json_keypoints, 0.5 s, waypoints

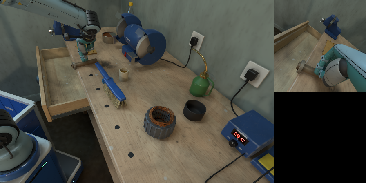R 342 476 919, 0 0 -100, -71 70 0, 0, tips 13 56 142, 26 51 143, 7 65 148, -12 51 67, -26 49 61. Camera 815 -197 1378, -18 75 -64, 95 30 9
{"arm": {"points": [342.2, 475.7, 1038.9, 349.0, 469.0, 918.9, 334.8, 483.1, 918.9], "thumb": [12.9, 55.6, 141.7], "index": [25.7, 51.2, 143.2], "middle": [6.7, 64.5, 147.6], "ring": [-12.3, 51.0, 67.1], "little": [-25.9, 49.2, 61.0]}}

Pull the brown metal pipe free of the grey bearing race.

{"arm": {"points": [342.0, 476.4, 1038.8, 349.3, 468.4, 918.8, 334.3, 483.6, 918.8], "thumb": [18.9, 61.0, 142.3], "index": [26.7, 59.5, 146.2], "middle": [7.1, 59.8, 145.8], "ring": [-12.2, 48.2, 77.0], "little": [-25.4, 46.4, 69.3]}}
